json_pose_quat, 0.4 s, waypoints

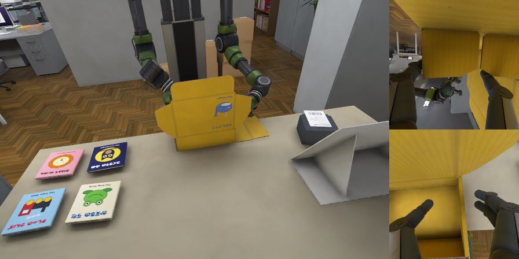R 540 -94 98, 52 1 -86, 3 -100 1, 78, tips 0 -49 145, 12 46 146, -12 46 146. L 474 116 70, 11 -94 -31, 99 10 5, 125, tips 0 62 150, 12 -59 150, -12 -102 130. Base. Camera 1246 -61 595, -80 4 -61, 11 99 -8
{"right": {"position": [0.540, -0.094, 0.098], "rotation": [0.002, -0.963, -0.017, -0.268], "gripper": 0.078, "thumb": [0.000, -0.049, 0.145], "index": [0.012, 0.046, 0.146], "middle": [-0.012, 0.046, 0.146]}, "left": {"position": [0.474, 0.116, 0.070], "rotation": [0.451, 0.552, 0.591, -0.379], "gripper": 0.125, "thumb": [0.000, 0.062, 0.150], "index": [0.012, -0.059, 0.150], "middle": [-0.012, -0.102, 0.130]}, "base": [0.000, 0.000, 0.000]}

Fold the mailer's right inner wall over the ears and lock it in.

{"right": {"position": [0.500, -0.046, 0.110], "rotation": [-0.009, -0.998, -0.019, -0.062], "gripper": 0.079, "thumb": [0.000, -0.050, 0.145], "index": [0.012, 0.047, 0.146], "middle": [-0.012, 0.047, 0.146]}, "left": {"position": [0.474, 0.116, 0.069], "index": [0.012, -0.058, 0.150], "middle": [-0.012, -0.103, 0.128]}}
